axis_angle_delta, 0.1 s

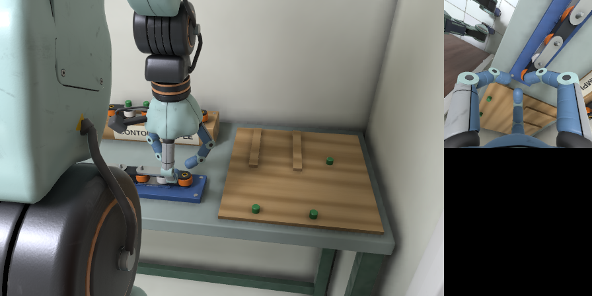R 336 6 919, 0 1 -100, 100 0 0, 24, tips 0 -21 132, 17 10 133, -17 10 132. Base. Camera -169 -153 1326, 81 13 -57, 15 -99 -1

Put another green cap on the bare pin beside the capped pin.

position: -0.8 -5.0 -0.5; rotation: -0.99 0.13 0.01 0.5; thumb: 0.0 0.0 0.0; index: 0.0 0.0 0.0; middle: 0.0 0.0 0.0
base: 0.0 0.0 0.0
